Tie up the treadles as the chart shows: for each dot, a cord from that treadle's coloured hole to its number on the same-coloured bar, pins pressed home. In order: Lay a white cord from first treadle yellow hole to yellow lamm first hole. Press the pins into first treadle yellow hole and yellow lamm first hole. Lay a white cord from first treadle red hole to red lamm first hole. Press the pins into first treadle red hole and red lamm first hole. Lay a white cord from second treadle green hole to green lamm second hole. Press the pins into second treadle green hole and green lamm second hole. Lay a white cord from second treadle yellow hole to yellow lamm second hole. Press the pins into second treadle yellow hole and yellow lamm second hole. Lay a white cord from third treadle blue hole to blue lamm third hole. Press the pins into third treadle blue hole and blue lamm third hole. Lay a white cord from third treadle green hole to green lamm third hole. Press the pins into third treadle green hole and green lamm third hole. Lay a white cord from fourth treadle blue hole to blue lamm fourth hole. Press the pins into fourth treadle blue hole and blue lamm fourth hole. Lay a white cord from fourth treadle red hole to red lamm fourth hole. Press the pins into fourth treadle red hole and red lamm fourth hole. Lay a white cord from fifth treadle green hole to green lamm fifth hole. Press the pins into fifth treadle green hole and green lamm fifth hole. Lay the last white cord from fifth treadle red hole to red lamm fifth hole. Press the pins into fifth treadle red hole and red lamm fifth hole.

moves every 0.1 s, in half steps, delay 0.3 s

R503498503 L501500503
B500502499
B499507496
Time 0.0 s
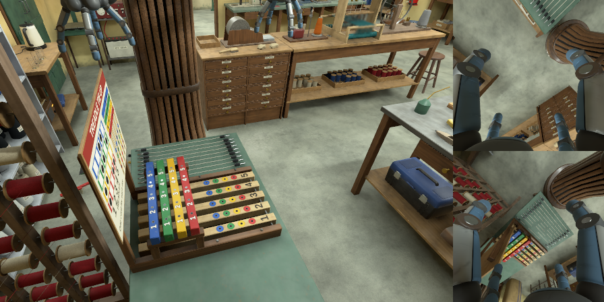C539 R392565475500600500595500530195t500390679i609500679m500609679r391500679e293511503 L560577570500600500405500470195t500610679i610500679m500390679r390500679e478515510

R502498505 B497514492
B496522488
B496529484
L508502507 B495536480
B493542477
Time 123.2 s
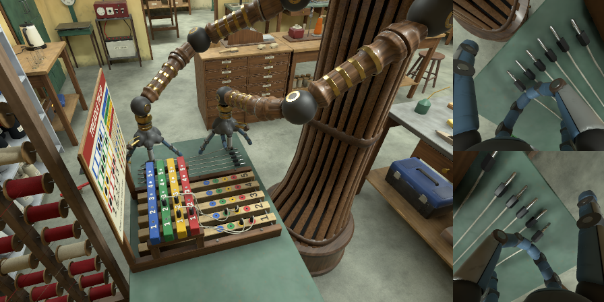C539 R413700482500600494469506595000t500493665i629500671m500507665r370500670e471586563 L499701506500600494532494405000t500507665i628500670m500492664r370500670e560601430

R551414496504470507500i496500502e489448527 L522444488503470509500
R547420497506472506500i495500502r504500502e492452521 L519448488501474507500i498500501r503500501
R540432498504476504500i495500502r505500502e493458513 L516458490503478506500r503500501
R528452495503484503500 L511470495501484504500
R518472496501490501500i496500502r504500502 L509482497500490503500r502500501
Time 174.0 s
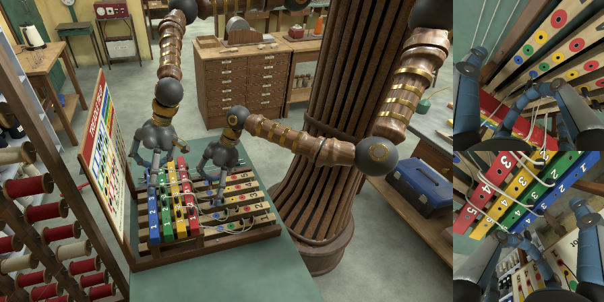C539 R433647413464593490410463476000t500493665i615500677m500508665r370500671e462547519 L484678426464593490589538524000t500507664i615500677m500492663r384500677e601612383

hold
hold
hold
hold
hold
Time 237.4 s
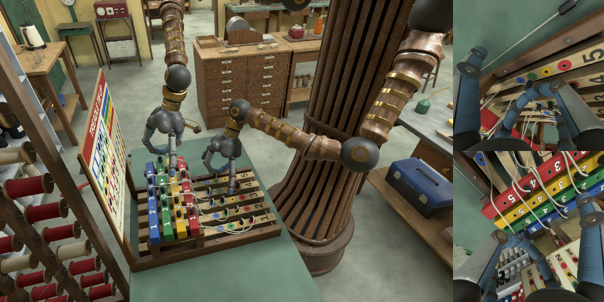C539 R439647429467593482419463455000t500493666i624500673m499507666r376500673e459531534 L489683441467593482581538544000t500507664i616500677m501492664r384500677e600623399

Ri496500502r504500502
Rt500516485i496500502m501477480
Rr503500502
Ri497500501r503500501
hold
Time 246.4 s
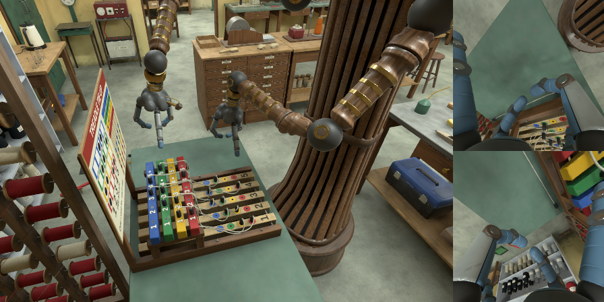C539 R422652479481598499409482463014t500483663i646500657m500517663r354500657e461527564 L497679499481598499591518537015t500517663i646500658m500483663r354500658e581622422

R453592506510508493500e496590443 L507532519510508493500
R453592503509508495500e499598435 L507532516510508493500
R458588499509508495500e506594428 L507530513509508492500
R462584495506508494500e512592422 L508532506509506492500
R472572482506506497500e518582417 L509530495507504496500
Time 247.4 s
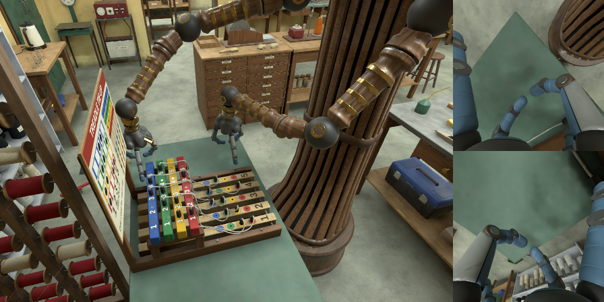C539 R400696480497599515403501474014t500483663i646500657m500517663r354500657e463567536 L500696507496599515596500526015t500517663i646500658m500483663r354500658e582625428

R504502490 L504504490
L502500496
hold
hold
hold
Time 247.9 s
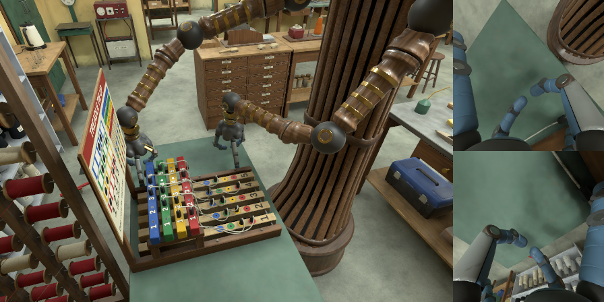C539 R401699474496599515403500475014t500483663i645500658m500517663r354500657e465573528 L502699502496599515596500526015t500517663i646500658m500483663r354500658e586627425

Ri501500499
hold
R504496499
Ri502500498
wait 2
R504506499 L504508499500502500500
R503514500501498499500i503500497 L504518499
R503516500 L506520500
R503514503 L503516503
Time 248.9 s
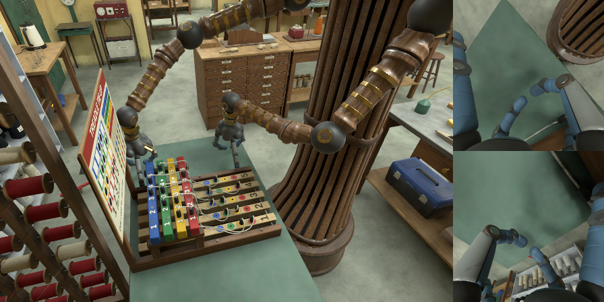C539 R401699474496599515403500474014t500483663i645500658m500517663r354500657e465572528 L502699501496599515596500527015t500517663i646500658m500483663r354500658e586627425

R499508523i502500498 L497508514
R495500549i501500499 L492502530
R487496573i501500500e493494545 L488498545
R485496586i499500501e492494549 L483498555
R484496587e496498551 L482496553
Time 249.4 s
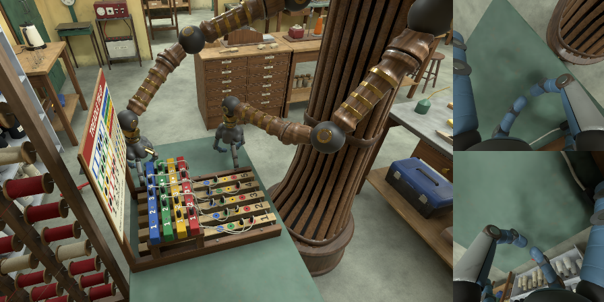C539 R401704475497599515404501474014t500483663i648500656m500517663r354500657e467576527 L502704502496599515597500526015t500517663i646500658m500483663r354500658e586627427

R487494576i497500503 L486496546
R496484542 L495484524
R503472509500502500500i499500501 L501474501501502501500
R507468490500508500500 L505470487501508501500
R510470485499516501500 L505472482499516501500
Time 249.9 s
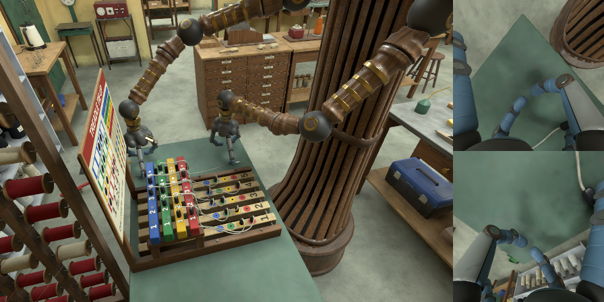C539 R396703497496599515404500474014t500483663i647500656m500517663r354500657e464573543 L497703516497599515597499526015t500517663i646500658m500483663r354500657e577623436

R512480480497526500500 L503482480497526500500e482480484
R512492480497534500500 L502494476497532500500e479478484
R515500478497536500500 L502500476496536501500
R515498478496536501500e503510483 L503500475494536500500
R516496476494536500500e502508482 L505498473494536500500
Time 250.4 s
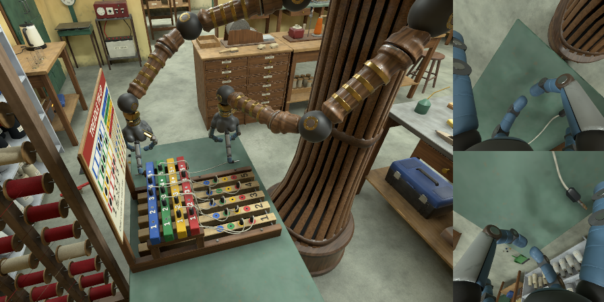C539 R397697495498599514401500486014t500483663i646500657m500517663r354500657e463569546 L497697513498599514599501514015t500517663i646500658m500483663r354500657e576621433

R516496476494536500500e503510483 L505498473496536501500
R515498478496536501500e505512485 L503500475496536501500
R515498478496536501500e503512486 L503500475496536498500
R515498478496536501500e504512490 L503500475496536498500
R515498478494536500500e503510489 L502498473494536500500
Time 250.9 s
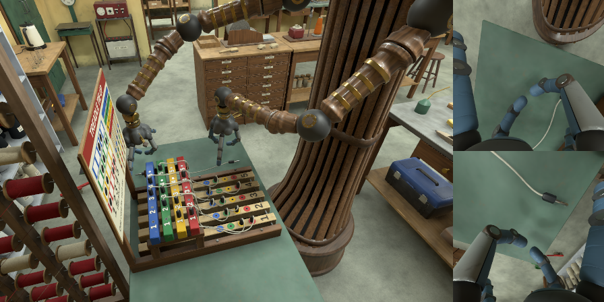C539 R401697489502599510402500521014t500483663i646500657m500517663r354500657e463569543 L497697506501599510598501478015t500517663i646500658m500483663r354500657e573617428

R515498478494536500500 L503498475494536500500
R515498478496536501500 L505498476496536501500
R516498479496536501500 L503498475496536501500
R515496478496536501500 L503500475494536500500
R515496478494536500500 L505500473494536500500
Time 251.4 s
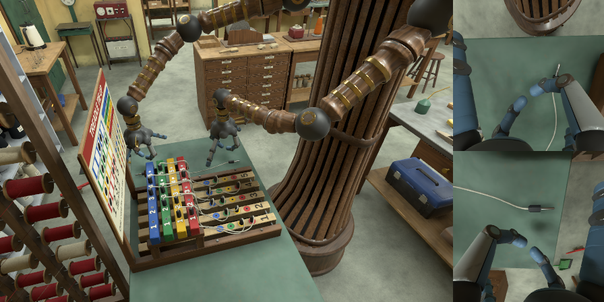C539 R404698483504600505416501554014t500483663i646500657m500517663r354500657e463570543 L497698499504600505584500445015t500517663i646500658m500483663r354500657e570613424

R516498476494536500500e502504490 L505500473496536501500e489480486
R515498478496536501500 L503500475496536501500
R515498478496536501500 L503498475494536500500
R516498479496536501500 L503498475494536500500
R516498479496534501500 L505498476497534500500
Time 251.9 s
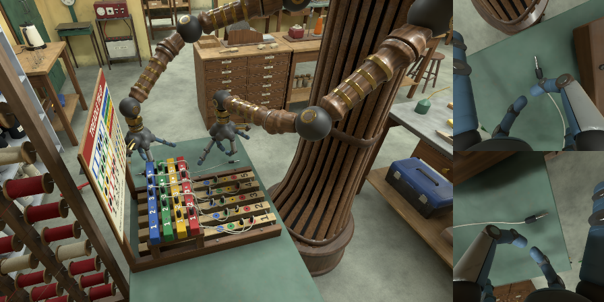C539 R407698476505600499441503580014t500483663i646500657m500517663r354500657e463570543 L498698492503600499559497420015t500517663i646500658m500483663r354500657e569609420

R513498482496528501500 L505498482497528500500
R510498488496520501500 L503500486497520500500
R506496494497510500500 L503500492499510501500
R504496499 L503498497
hold
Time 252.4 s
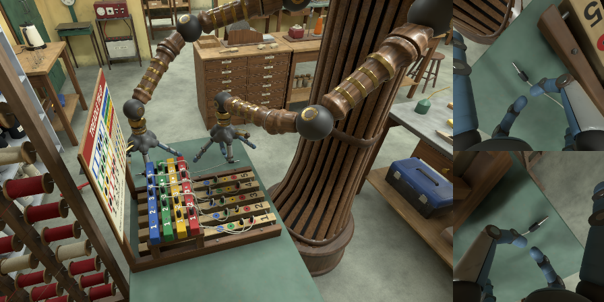C539 R411698470502600495470506595014t500483663i646500657m500517663r354500657e463570543 L498698485502600494530494405015t500517663i646500658m500483663r354500657e568606416

hold
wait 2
R504508499e503510480 L503508500
R504520496 L504520499499502499500
R504532496501502501500 L506534500
R503538497500504503500 L506540500500502500500
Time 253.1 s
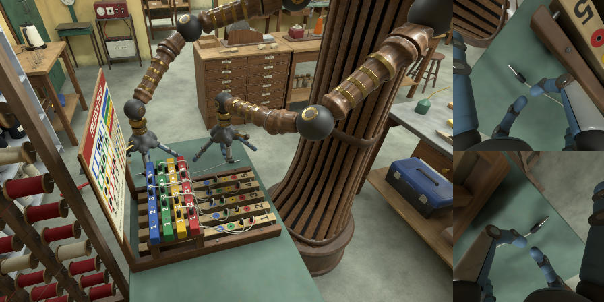C539 R411698469502600493474507596014t500483663i646500657m500517663r354500657e463570544 L498698484501600494526494404015t500517663i646500658m500483663r354500657e568605415

R504534496499504501500 L506534500
R504522496 L506522500500502500500e496502510
R506510497 L503512500
R503500500
hold
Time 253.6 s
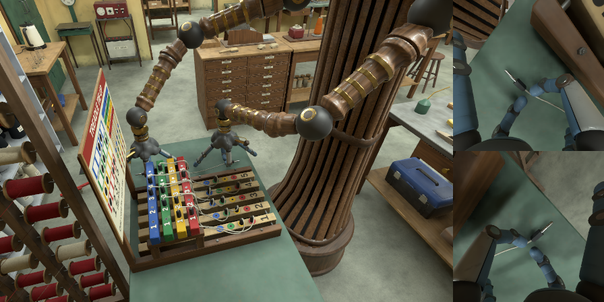C539 R411707468502600493476507597014t500483663i646500657m500517663r354500657e465576539 L499707484503600493524493403015t500517663i646500658m500483663r354500657e569608418

hold
Rt500505500m500496501 Lt500495500m499504501
hold
Rt500505500m500496501 Lt500495500
Rt500505500m500496500 Lt500495500m500504501
Rt500505500m500496500 Lt500495500m500504501
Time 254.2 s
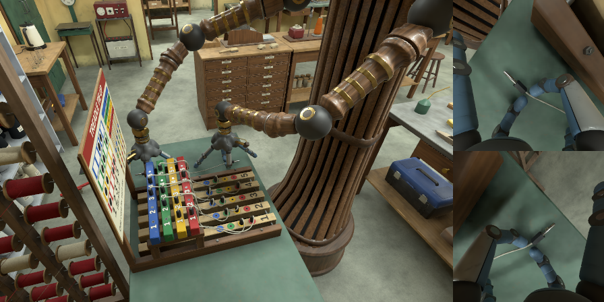C539 R411709468502600493476507597011t500484663i646500657m500515662r354500657e466578538 L499709484503600493523493403012t500516663i646500658m501485662r354500657e568608419

Rt500505500m500496501 Lt500495500m500504501
R503494500t500505500m500496501 L504496499t500495500m500504501
R503490500t500505500m500495502 L504492499t500495500m500505502
R506480503501500501500t500503499m500498499 L504482502501498501500m500504500
R514466509503496500500t500507494i497500503m500490492r502500502e491472508 L501468507501496501500t500493494i499500501m500510492r502500502
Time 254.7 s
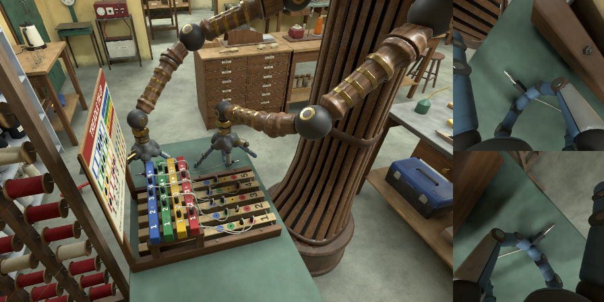C539 R411709468502600493476507597000t500492663i646500657m500509663r354500657e466578538 L499709484503600493523493403000t500509663i646500658m500491663r354500657e568608419

R526452519504490502500t500512489i493500506m500482485r506500505 L501456516503492503500t500488489i495500504m500518485r507500506
R537442531507484504500t500515486i492500506m500477480r510500508 L504448527507484504500t500484485i492500507m500523479r508500506
R547432535507478504500i492500506 L509446533506478506500i492500506m500523480r508500506
R550424532506474506500i492500506r508500506e486424544 L513444537505474509500i492500506r508500506
R547414529504470507500i492500505r508500506e489416538 L519444537504470510500i492500506r508500505e504502496
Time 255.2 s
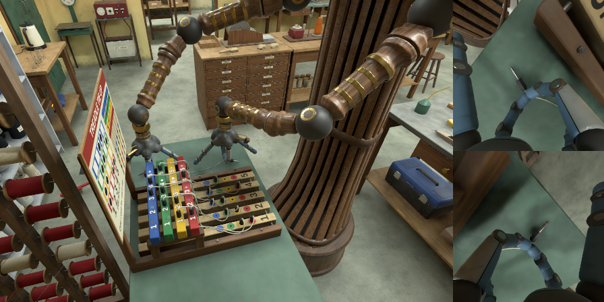C539 R414702470501600495473505596000t500494664i644500660m500508665r356500659e463570543 L499702486501600495527495404000t500507665i645500659m500492665r356500659e568607417

R545406521504468507500i492500505r508500505e493416537 L525444535503468509500i492500505r508500505e503502500
R539406515501470507500i492500505r508500505e498422532 L526446530500470508500i492500505r508500505e503504503
R532416511501474507500i492500505r508500505 L525454526500474508500i492500505r508500505e501506504
R524434508501480504500i492500505r508500505 L519464520500480506500i492500505r508500504
R517456506501486501500i491500504r507500504 L514476512498486504500i492500504r508500504
